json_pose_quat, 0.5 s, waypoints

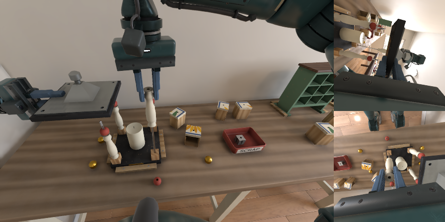R 391 -1 285, 1 0 -100, -11 99 0, 23. L 463 246 249, -1 -100 -1, 0 -1 100, 16. Base. Head -7 39. Camera 114 -10 457, 77 -9 -63, -12 -99 0
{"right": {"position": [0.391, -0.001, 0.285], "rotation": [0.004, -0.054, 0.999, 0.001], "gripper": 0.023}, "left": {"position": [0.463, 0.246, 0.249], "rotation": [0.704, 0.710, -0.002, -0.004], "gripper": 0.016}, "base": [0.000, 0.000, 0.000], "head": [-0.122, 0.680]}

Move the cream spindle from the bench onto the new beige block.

{"right": {"position": [0.391, -0.001, 0.197], "rotation": [0.004, -0.055, 0.999, 0.002], "gripper": 0.017}, "left": {"position": [0.463, 0.245, 0.250], "rotation": [0.707, 0.708, -0.002, -0.004], "gripper": 0.012}, "head": [-0.120, 0.680]}
